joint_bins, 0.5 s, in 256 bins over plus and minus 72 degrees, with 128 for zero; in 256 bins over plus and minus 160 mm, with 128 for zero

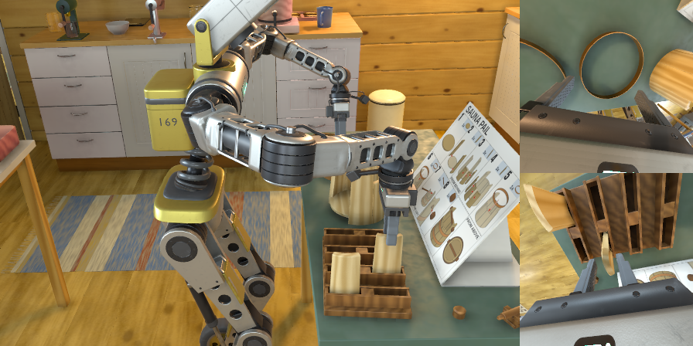R joints 104 57 -113 104 -88 81 -133, 438 -295 941, 0 -7 -100, 4 100 -7, 36. L joints 93 77 -113 105 -72 61 20, 385 315 884, 1 -39 -92, 2 -92 39, 110. Torso joints 421. Base. Camera 230 -1203 1581, -7 88 -47, 100 5 -4

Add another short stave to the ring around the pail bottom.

126 128 127 128 127 126 128 0 128 128 128 128 128 128 128 255 128 128 128 128
